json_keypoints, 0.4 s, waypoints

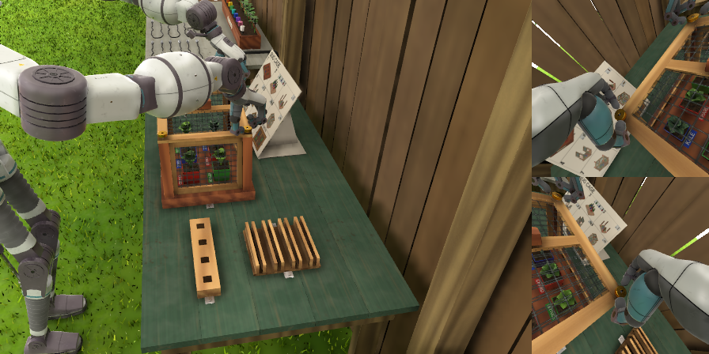R 790 -184 252, 0 0 -100, 85 53 0, 17, tips 24 32 133, 25 85 136, 9 54 92. L 790 175 252, 0 0 -100, -88 47 0, 17, tips 24 -32 133, 25 -84 135, 9 -54 93. Base. Camera 576 -1374 939, 18 80 -58, 98 -20 3
{"right": {"points": [790.4, -184.4, 372.1, 774.1, -194.2, 252.2, 805.6, -174.7, 252.0], "thumb": [23.8, 31.9, 132.9], "index": [25.4, 84.6, 135.6], "middle": [8.9, 54.1, 92.4]}, "left": {"points": [790.3, 175.5, 372.4, 773.2, 183.8, 252.5, 806.2, 166.3, 252.4], "thumb": [23.8, -31.6, 132.9], "index": [25.4, -84.4, 135.5], "middle": [8.7, -54.2, 92.6]}, "base": [0.0, 0.0, 0.000]}

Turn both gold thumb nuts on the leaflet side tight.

{"right": {"points": [792.7, -183.7, 372.8, 783.0, -198.8, 252.7, 801.3, -166.7, 252.9], "thumb": [23.8, 32.0, 132.9], "index": [25.5, 84.5, 135.7], "middle": [8.9, 54.1, 92.6]}, "left": {"points": [787.8, 175.9, 370.2, 768.8, 175.0, 250.2, 806.7, 175.5, 250.2], "thumb": [23.7, -31.1, 132.9], "index": [25.2, -84.3, 135.5], "middle": [8.8, -54.4, 92.2]}, "base": [0.1, 0.0, 0.000]}
